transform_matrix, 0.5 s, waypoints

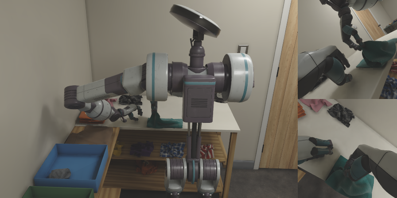R 594 217 892, -35 0 -94, 94 -1 -35, 0, tips 22 48 152, 29 68 154, 6 66 153. L 615 336 842, 48 -42 -77, -59 50 -64, 26, tips 21 -35 153, 30 -81 154, 6 -81 155. Base. Camera -1253 175 1815, 91 4 -41, 4 -100 0
right matrix: 0.006 0.935 -0.354 0.594 1.000 -0.005 0.002 0.217 0.000 -0.354 -0.935 0.892; gripper: 0.000; thumb: 0.022 0.048 0.152; index: 0.029 0.068 0.154; middle: 0.006 0.066 0.153
left matrix: -0.652 -0.587 0.480 0.615 -0.758 0.500 -0.418 0.336 0.006 -0.637 -0.771 0.842; gripper: 0.026; thumb: 0.021 -0.035 0.153; index: 0.030 -0.081 0.154; middle: 0.006 -0.081 0.155
base: 0.000 0.000 0.000

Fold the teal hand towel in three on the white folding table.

right matrix: 0.004 0.931 -0.366 0.630 1.000 -0.004 0.002 0.228 0.000 -0.366 -0.931 0.856; thumb: 0.025 0.076 0.140; index: 0.029 0.047 0.145; middle: 0.007 0.058 0.149
left matrix: -0.652 -0.587 0.481 0.615 -0.758 0.500 -0.419 0.335 0.005 -0.637 -0.771 0.842; thumb: 0.022 -0.035 0.153; index: 0.030 -0.081 0.155; middle: 0.006 -0.080 0.154
